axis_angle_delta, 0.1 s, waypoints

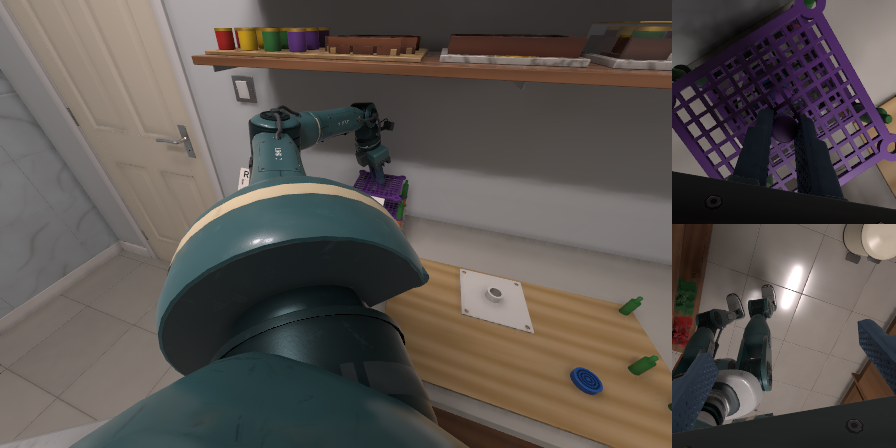R 284 -304 478, 0 0 -100, 0 -100 0, 110. L 338 755 207, 34 7 -94, 24 -97 1, 19. Base. Head 77 38. Camera 49 84 588, 18 77 -62, 97 -22 0

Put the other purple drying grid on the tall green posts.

right position: 0.0 0.0 0.0
left position: 0.3 0.0 0.0; rotation: 0.54 -0.25 0.80 0.1; gripper: 0.0
base: 0.1 0.0 0.0
head: -0.1 0.0
